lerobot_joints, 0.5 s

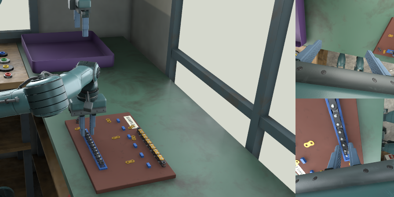R joints 120 41 -116 109 -71 78 -29, 430 -173 41, 0 0 -100, -100 1 0, 19. L joints 140 23 -127 64 -45 100 -150, 507 202 267, 0 0 -100, 0 -100 0, 110. Torso joints 266. Base. Camera 127 -1281 727, 38 82 -44, 92 -39 7
{"right_j1.pos": 119.5, "right_j2.pos": 41.2, "right_j3.pos": -116.1, "right_j4.pos": 108.6, "right_j5.pos": -70.7, "right_j6.pos": 78.4, "right_j7.pos": -29.1, "right_grip.pos": 17, "left_j1.pos": 140.1, "left_j2.pos": 22.9, "left_j3.pos": -127.1, "left_j4.pos": 63.9, "left_j5.pos": -44.7, "left_j6.pos": 100.3, "left_j7.pos": -150.2, "left_grip.pos": 100, "t1.pos": 265.7, "forward.pos": 0.0, "left.pos": 0.0, "turn_left.pos": 0.0}

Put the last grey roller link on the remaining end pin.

{"right_j1.pos": 121.4, "right_j2.pos": 34.1, "right_j3.pos": -115.2, "right_j4.pos": 105.4, "right_j5.pos": -66.4, "right_j6.pos": 78.0, "right_j7.pos": -13.3, "right_grip.pos": 20, "left_j1.pos": 140.1, "left_j2.pos": 22.9, "left_j3.pos": -127.1, "left_j4.pos": 63.8, "left_j5.pos": -44.7, "left_j6.pos": 100.3, "left_j7.pos": -150.3, "left_grip.pos": 100, "t1.pos": 265.4, "forward.pos": -0.1, "left.pos": 0.0, "turn_left.pos": 0.0}
